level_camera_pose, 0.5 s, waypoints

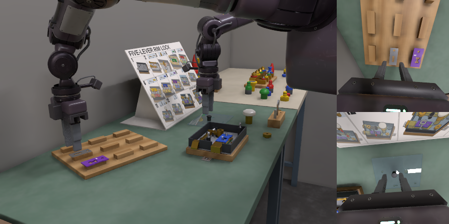R 135 311 1093, 0 100 0, 46 0 89, 34. L -254 302 763, 1 100 0, 67 0 -75, 35. Base. Camera 1208, -1 28 96, 100 2 0
R534578523500600500546500589034 L436576441501600500567500425035 B500500500

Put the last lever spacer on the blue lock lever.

R534578523500600500546500589035 L437581441500600500566500425035
